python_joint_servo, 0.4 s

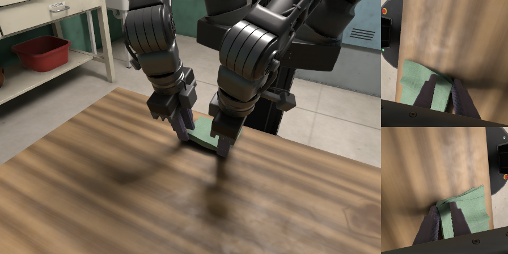R joints -1 66 16 62 -24 76 -65, 559 -49 780, -31 12 -94, -95 0 31, 22. L joints -13 65 -7 61 -3 74 -75, 560 50 781, -31 -12 -94, 95 0 -31, 30. Torso joints 517. Camera 1017 168 1174, -73 -33 -60, -44 90 4
right.servo_j([-0.021, 1.153, 0.276, 1.076, -0.413, 1.320, -1.133])
right.gripper.move(0.022)
left.servo_j([-0.227, 1.139, -0.114, 1.070, -0.057, 1.284, -1.311])
left.gripper.move(0.030)
torso.move(0.517)

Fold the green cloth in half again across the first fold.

right.servo_j([-0.027, 1.021, 0.266, 1.263, -0.465, 1.115, -1.089])
right.gripper.move(0.030)
left.servo_j([-0.271, 1.010, -0.130, 1.258, -0.095, 1.066, -1.293])
